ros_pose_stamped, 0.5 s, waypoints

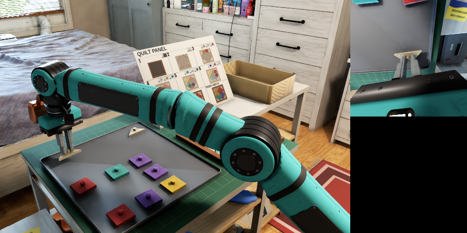R 911 491 913, 0 0 -100, -21 98 0, 13. Camera 92 699 1411, 71 -54 -45, -61 -79 -1
pose: {position: {x: 0.9112, y: 0.4906, z: 0.9130}, orientation: {x: 0.106, y: -0.994, z: 0.000, w: 0.000}}
gripper: {position: 0.0126}

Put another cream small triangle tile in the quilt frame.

pose: {position: {x: 0.8045, y: 0.3177, z: 0.9265}, orientation: {x: 0.093, y: -0.996, z: -0.001, w: 0.001}}
gripper: {position: 0.0097}
